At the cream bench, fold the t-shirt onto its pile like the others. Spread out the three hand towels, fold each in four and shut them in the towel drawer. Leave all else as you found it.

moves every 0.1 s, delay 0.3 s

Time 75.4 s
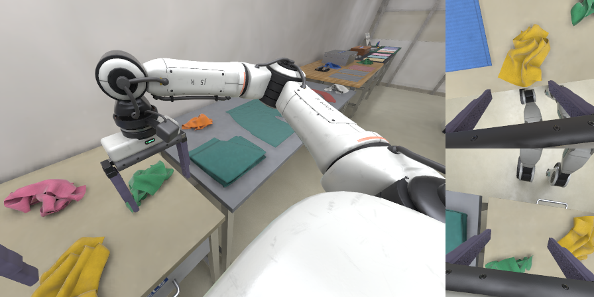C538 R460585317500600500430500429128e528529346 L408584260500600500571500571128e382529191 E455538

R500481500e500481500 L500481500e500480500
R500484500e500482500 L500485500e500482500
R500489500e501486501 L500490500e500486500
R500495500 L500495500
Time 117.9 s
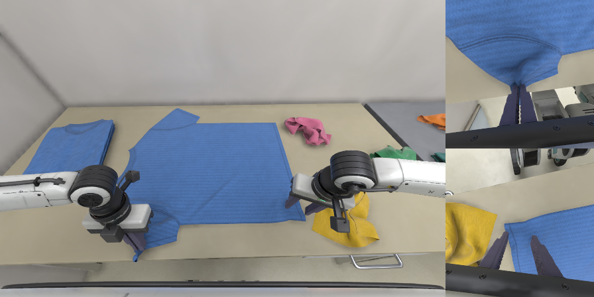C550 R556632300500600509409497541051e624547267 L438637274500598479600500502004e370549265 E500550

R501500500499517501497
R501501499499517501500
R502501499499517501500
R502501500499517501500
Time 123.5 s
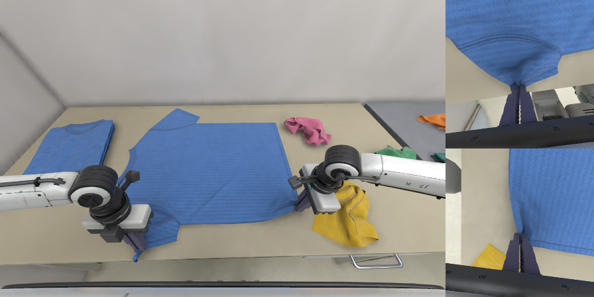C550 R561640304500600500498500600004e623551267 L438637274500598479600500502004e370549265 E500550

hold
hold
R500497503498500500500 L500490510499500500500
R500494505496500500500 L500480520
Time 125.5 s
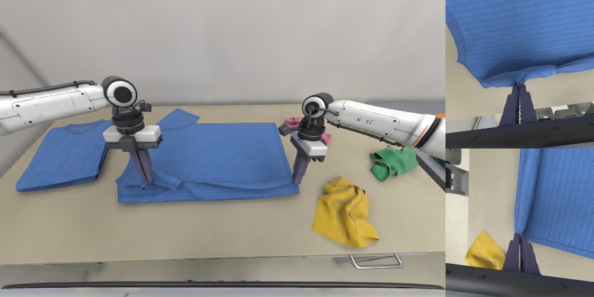C550 R561631324501593463498537593004e603551290 L438618320500595470600501502004e386542287 E500550

R500509513495500499500 L500519524500500500500
R500510512497500500500 L500523521499500500500
R500511511497500500500 L499527519499500500500
R500511510497500499500 L499527517499500500500
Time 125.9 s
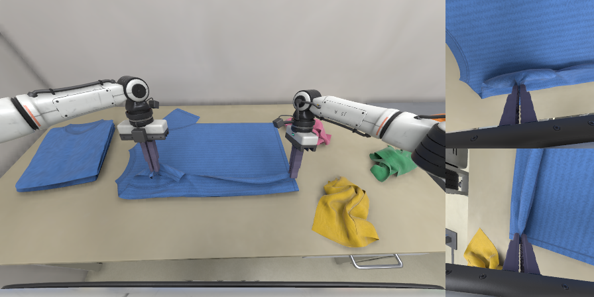C550 R561635332501588453498547588004e591554296 L438626333501594467600500502004e396546293 E500550

R500507506498500499500 L499517510
hold
L500500500
hold
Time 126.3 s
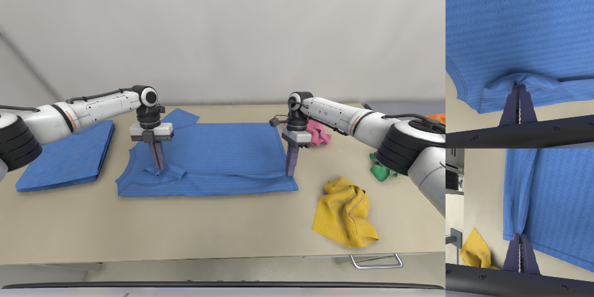C550 R560638335501587450498550587004e580557300 L438635339501594465600500502004e405552297 E500550

hold
hold
R500501502 L500505508502500500508
R500503505500500500510 L500510515504500500510
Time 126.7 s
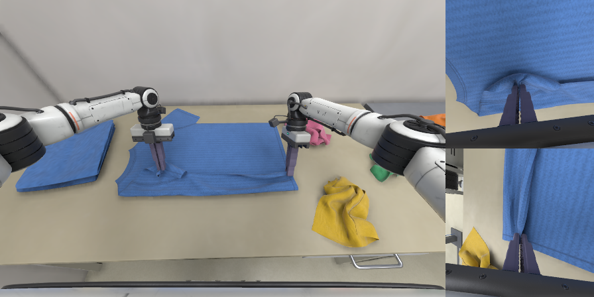C550 R560638335501587450498550587004e580557300 L438635339501594466600500502004e405552297 E500550

R500503505501500500506 L500509512
R500501504502500500513 L500503505501500501522
R500499503502500500500 L500500502
R500499503502500500510 L500499501501500500534
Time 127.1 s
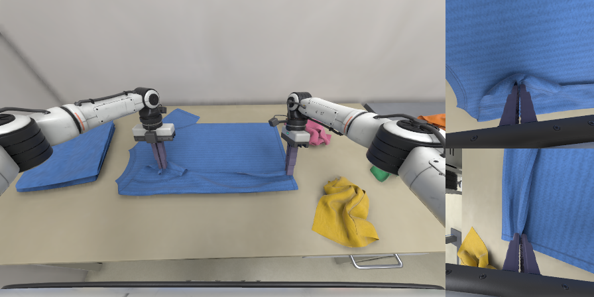C550 R560639336501587451498549587014e578558300 L438639343500595469600500502004e408553298 E500550

R500499504502500500500
R500499504502500500509 L500500501501500500531
R500499505502500500500
R500498507503500500505 L500498501501500500500
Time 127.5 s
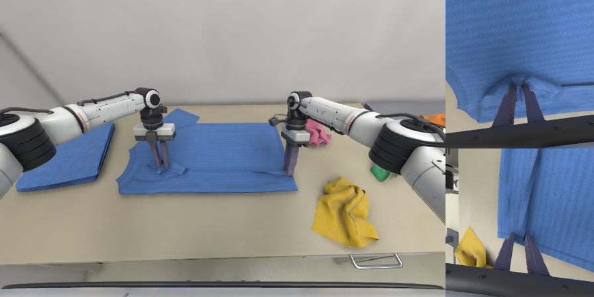C550 R560639338501589454498546589031e579557300 L438638344500595470600501502047e408553298 E500550

R500492514508500500500 L498491504503500500500
R500485520513500500503 L497483507505501500500e488486497
R500480516514500501500 L495477505506503499500
R500478508513500501500 L493475501507506499500
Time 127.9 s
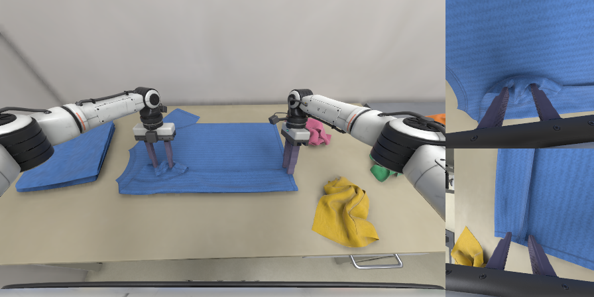C550 R561637342501591460498540591037e582555300 L438637345500596472600501502050e406552298 E500550

R499476499511500500500 L490476495507509498500
R499476491510500500500 L487478488507512498500
R500476482510500501500 L484479481506513498500
R501476476509500501500 L483480479506512498500
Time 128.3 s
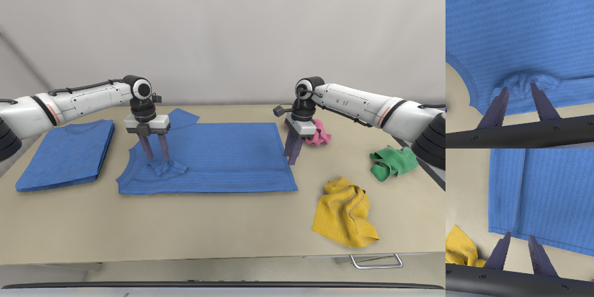C550 R560628346501598479498521598040e595548295 L434626345500598483600499493050e396545294 E500550

R499485483 L489487486504508499500
R499496494
R499501500499499500500
hold
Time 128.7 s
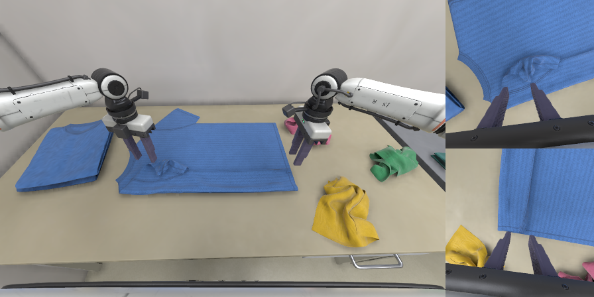C550 R561618338500600492498508600040e609543287 L428618338500600493597499476050e383541284 E500550

hold
R499501497501500500500 L496501495500507500500
R499503494502500500500 L491503492501514500497
R500504492502500500500 L490504491503517499500e488496488
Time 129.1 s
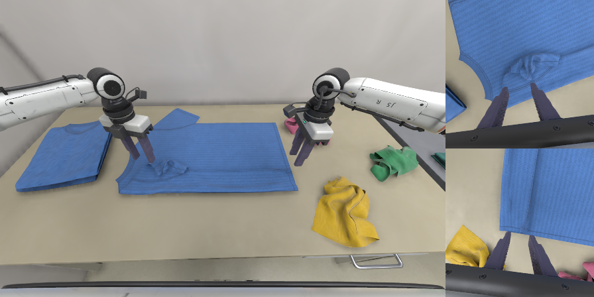C550 R560618338500600491498509600040e609543287 L428618338500600492597498476050e383541284 E500550

R500504493503500500500 L490504491503517499500e488497487
R499505493503500500500 L491505491502517500500
R499506493502500500500 L491506491502517500500
R499507494502500500500 L491507492502516500497
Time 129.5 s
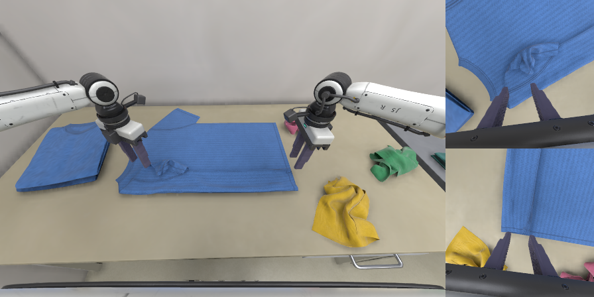C550 R560620335500600496498504600040e611544284 L423620333499600496587499451048e378540279 E500550

R500507493503500500500 L492507492502516500496
R500508493503500500500 L492508492503517500500
R499509494502500501500 L493508491503517500500
R499509494502500500500 L493509491502517500500
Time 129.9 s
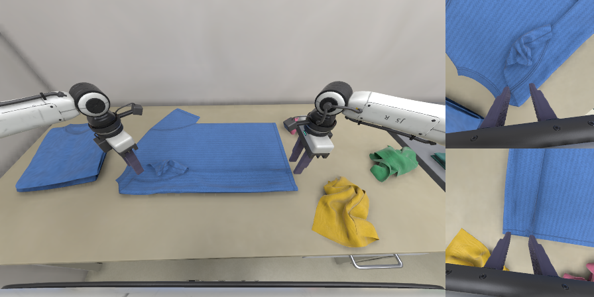C550 R560623332501600500498500600040e614545281 L420623330498600500571501430043e374541274 E500550

R500509494503500500500 L493509492502516500497
R499509493503500500500 L493509492502516500500
R499509493502500500500 L494510492502517500500
R499511494502500500500 L494511492502517500500
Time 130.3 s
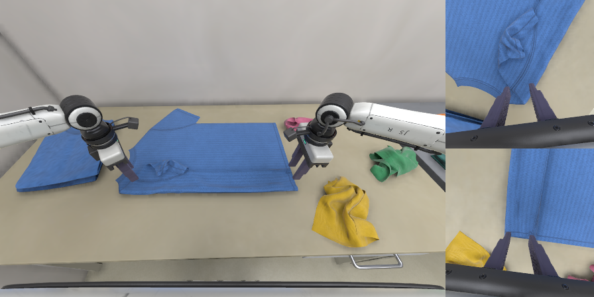C550 R560627329500600503498497600040e616546279 L417627326498600504554504416040e370542268 E500550

R499512494 L494512492501516501500
R499513493501500500500 L495513493501517501500
R499515494 L495514493501517501500
R499516494501500500500 L495516492501516501500e497501494
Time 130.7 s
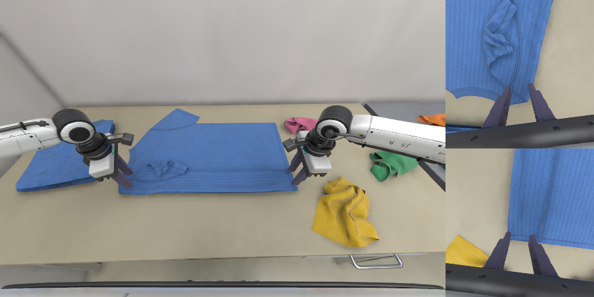C550 R559632326500600506498494600040e617548277 L414632322499600507527507404040e368543263 E500550

R499515495502500500500e501502498 L496515493501515501500e497498496
R500509497 L498508497501510501500e499499498
L500502499
hold
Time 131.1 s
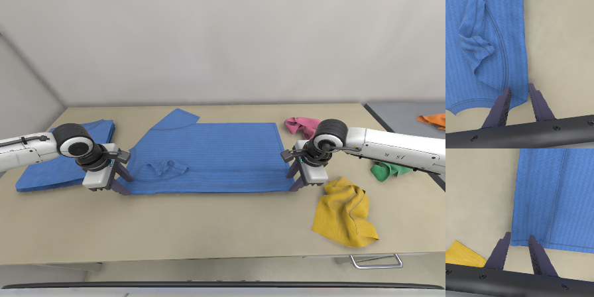C550 R559638323500600508498492600040e617550276 L412638319499600508505508400040e367544261 E500550

L500500500
R500500500 L500501500
R500504499 L500504500
R500508499 L501508500
R500509499 L501509500
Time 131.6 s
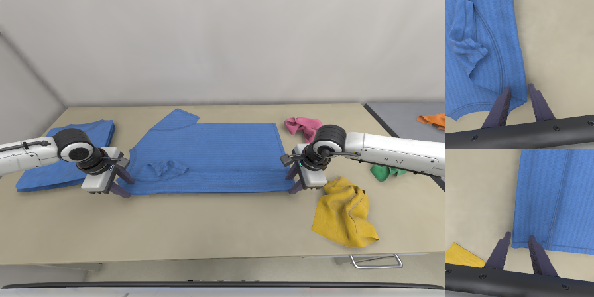C550 R559639323500600509498491600040e617550276 L412639319499600509502509400040e367544261 E500550

R500509498 L501509500
hold
R500502499 L500502500
hold
